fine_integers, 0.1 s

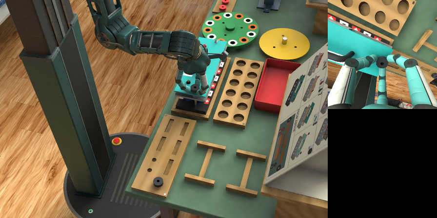R 363 -42 121, 0 0 -100, -21 -98 0, 27, tips 0 -23 153, 19 11 153, -18 10 153. Base. Camera 563 -1014 1114, -21 64 -74, 97 22 -8
36343,-4186,12113,-31215,3349,-43,2683,0,-2282,15283,1855,1071,15306,-1810,1045,15284,0,0,0

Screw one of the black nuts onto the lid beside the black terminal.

36336,-4176,12109,-31215,2680,-4,1155,0,-1734,15030,1156,672,14949,-1223,702,14931,1,-3,2
